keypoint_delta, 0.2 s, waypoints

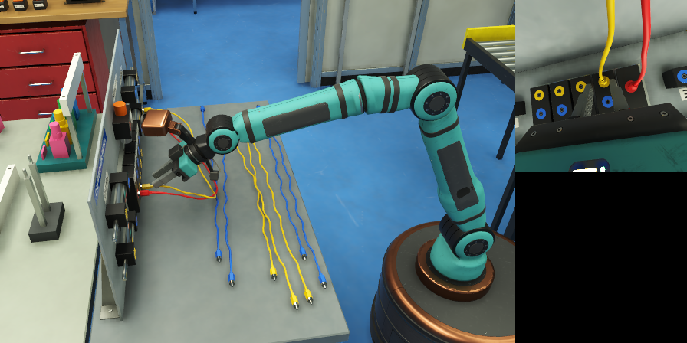R -274 840 1063, -81 57 -12, 15 0 -99, 30. Camera 1803, 0 61 79, 100 0 0

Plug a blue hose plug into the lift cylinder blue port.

R559470575520500569484500571
